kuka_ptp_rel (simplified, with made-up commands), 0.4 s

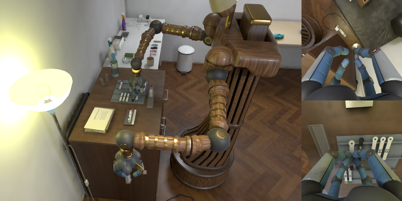R joints 23 91 -105 105 86 -75 127, 608 12 903, 0 0 -100, 71 -71 0, 11, tips 0 -15 177, 16 1 177, 1 16 177, -16 -1 177. L joints 93 84 -82 87 83 -97 -87, 503 780 1019, 0 0 -100, -17 99 0, 33, tips 0 26 179, 26 0 179, 0 -26 178, -27 0 179. Torso joints 323. Base. Camera 311 1361 2062, 10 -74 -67, -99 -14 0

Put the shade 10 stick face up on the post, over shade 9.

R: PTP_REL {A1 -4.39, A2 3.06, A3 3.99, A4 -2.81, A5 4.80, A6 -3.10, A7 0.04}
R: GRIP(0.0)
L: PTP_REL {A1 -0.08, A2 0.44, A3 -0.26, A4 -0.21, A5 0.46, A6 0.22, A7 -0.04}
L: GRIP(32.9)
SET_torso({t1 -2.4})
